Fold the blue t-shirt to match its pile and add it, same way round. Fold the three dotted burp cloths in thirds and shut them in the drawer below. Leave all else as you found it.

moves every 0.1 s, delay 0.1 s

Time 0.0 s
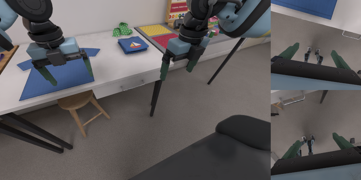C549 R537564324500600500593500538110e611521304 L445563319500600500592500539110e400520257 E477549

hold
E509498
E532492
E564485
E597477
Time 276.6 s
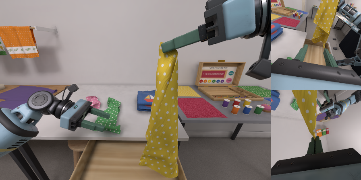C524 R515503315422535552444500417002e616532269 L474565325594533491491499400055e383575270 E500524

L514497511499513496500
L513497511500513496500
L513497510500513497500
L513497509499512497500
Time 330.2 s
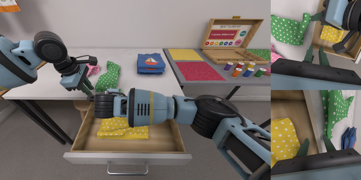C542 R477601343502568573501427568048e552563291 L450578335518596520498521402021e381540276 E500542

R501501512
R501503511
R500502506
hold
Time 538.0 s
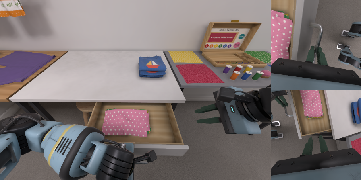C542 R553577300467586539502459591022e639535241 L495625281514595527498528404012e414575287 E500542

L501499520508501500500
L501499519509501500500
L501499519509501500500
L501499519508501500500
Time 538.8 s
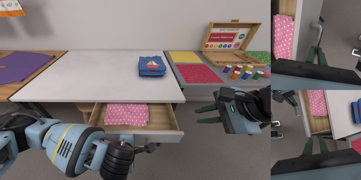C542 R553577300467586540502459591022e639535241 L496624296514586549499550413012e413573288 E500542

L501499519509502500500
L501499520508502500500e500494502
L501498521508501500500
L501498522508501500500
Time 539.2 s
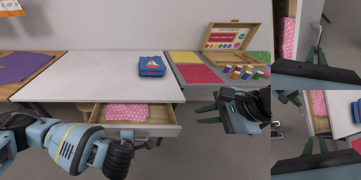C542 R553577300467586540502459591022e639535241 L496624304515580558499559419012e413572288 E500542

L501498523509501500500
L501498523509501500500
L501498523508501500500
L501498524508501500500
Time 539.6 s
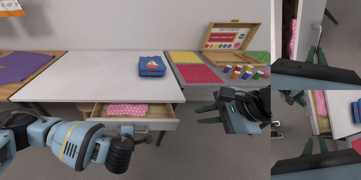C542 R553577300467586540502459591022e639535241 L496624313515573567499568427012e412572288 E500542

L501498524509501501500e501495502
L501498523509501501500e502494503
L501498523508501500500
L501498523508501500500
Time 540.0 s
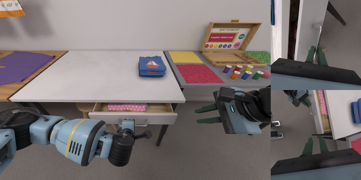C542 R553577300467586539502459591022e639535241 L496624322515564575499576435012e413571289 E500542

L501498524508501500500
L501498523508501500500
L501497522508501501500
L501497519506501501500
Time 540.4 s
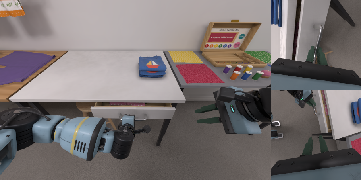C542 R553577300467586539502459591022e639535241 L497623331515556581499583444012e414572288 E500542

L501497516505501500500
L501498512
L501498508
L501498505502501501500
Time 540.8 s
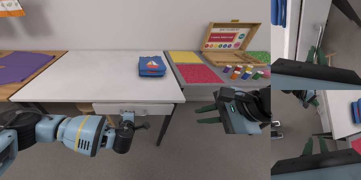C542 R553577300467586540502459591022e639535241 L497623337515552584499585448012e414572289 E500542

hold
hold
hold
L501498503
L501498504e501495502
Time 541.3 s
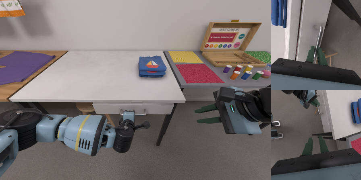C542 R553577300467586539502459591022e639535241 L497623337515551584499586448012e414572289 E500542

L501498505
L500498505
L500498505
L500498506
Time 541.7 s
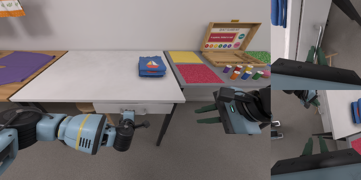C542 R553577300467586539502459591022e639535241 L497623338516551584499586448012e414571289 E500542

L501498506
L500497506502500500500
L500497506
L500497506
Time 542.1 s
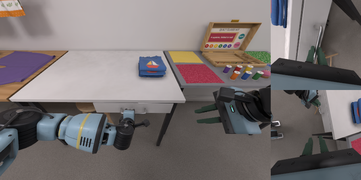C542 R553577300467586539502459591022e639535241 L497623340515551585500586449012e415572289 E500542

L500497506501501501497
L500497506
L500497506
L500497506502500501500
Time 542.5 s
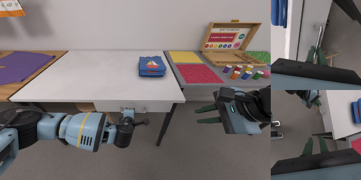C542 R553577300467586539502459591022e639535241 L497623341516551585499586449012e415571289 E500542

L500497507
L500497508
L500500500501500500500
L500499500
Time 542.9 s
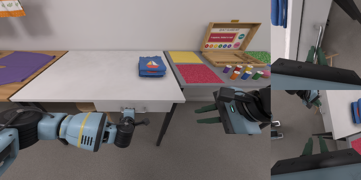C542 R553577300467586540502459591022e639535241 L497623341515550585500586449012e415572289 E500542

hold
hold
L501499501500501501497
hold
L501498501501501501523
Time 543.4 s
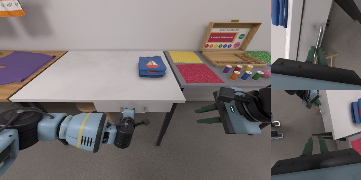C542 R553577300467586539502459591022e639535241 L497623341515550585499586449012e415572289 E500542

L501497501
hold
hold
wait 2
L500500498
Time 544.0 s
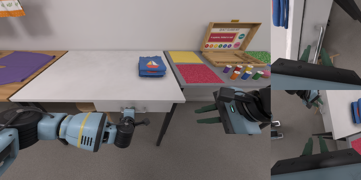C542 R553577300467586539502459591022e639535241 L497623341516549585498587450035e415571289 E500542

L499498496
L498495492
L497491485
L497488478
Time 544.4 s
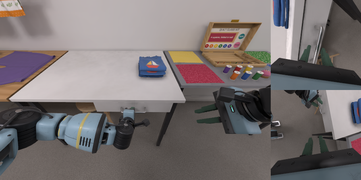C542 R553577300467586539502459591022e639535241 L496621338516550585498587450035e413571289 E500542

L496486475499500500500e493494500
L495485475496501500500
L494485475493501499500
L493486476490501499500
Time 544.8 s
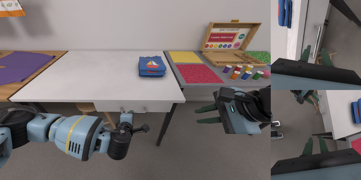C542 R553577300467586539502459591022e639535241 L494615327517553583498584447035e409568288 E500542

L493486479490501500500
L494488483492501500500
L496492488494501500500
L497495494496501500500
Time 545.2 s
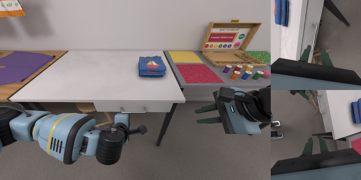C542 R553577300467586539502459591022e639535241 L491609319518563575497577436035e405564288 E500542

hold
hold
L500500500
hold
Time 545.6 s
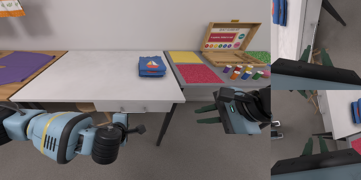C542 R553577300467586539502459591022e639535241 L491608318519565573497575434035e404564288 E500542

hold
hold
hold
hold
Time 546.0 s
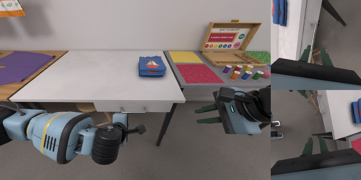C542 R553577300467586539502459591022e639535241 L491608318519565573497575434035e404564288 E500542

hold
hold
hold
hold
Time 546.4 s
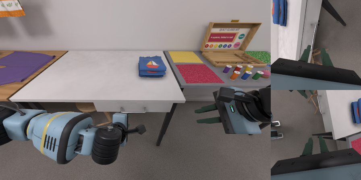C542 R553577300467586539502459591022e639535241 L491608318519565573497575434035e404564288 E500542

done
